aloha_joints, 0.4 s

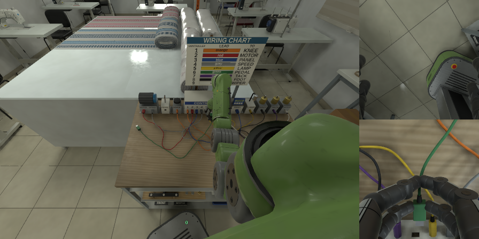R joints 37 20 41 48 123 145 24, 491 -501 66, -4 4 -100, 48 88 2, 0, tips 18 -3 146, 18 6 146, -18 14 146, -18 -14 146. L joints 54 -17 52 78 62 -151 121, 299 499 26, 0 0 -100, 38 -93 0, 126, tips 18 74 147, 18 -74 147, -18 -74 147, -18 74 147. Torso joints 728. Base. Head -30 50. Camera 100 -39 721, 56 -32 -76, -50 -87 0
[0.944, -0.292, 0.911, 1.369, 1.090, -2.633, 2.105, 1.00, 0.018, 0.074, 0.147, 0.018, -0.074, 0.147, -0.018, -0.074, 0.147, -0.018, 0.074, 0.147, 0.641, 0.351, 0.709, 0.834, 2.140, 2.535, 0.421, 0.00, 0.018, -0.003, 0.146, 0.018, 0.006, 0.146, -0.018, 0.014, 0.146, -0.018, -0.014, 0.146, 0.728, 0.000, 0.000, 0.000, -0.524, 0.868]

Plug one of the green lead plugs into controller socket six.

[0.945, -0.293, 0.911, 1.371, 1.089, -2.633, 2.105, 1.00, 0.018, 0.074, 0.147, 0.018, -0.074, 0.147, -0.018, -0.074, 0.147, -0.018, 0.074, 0.147, 0.650, 0.479, 0.541, 0.809, 2.248, 2.387, 0.523, 0.00, 0.018, 0.025, 0.128, 0.018, -0.033, 0.118, -0.018, -0.026, 0.120, -0.018, 0.026, 0.121, 0.728, 0.000, 0.000, 0.000, -0.523, 0.868]
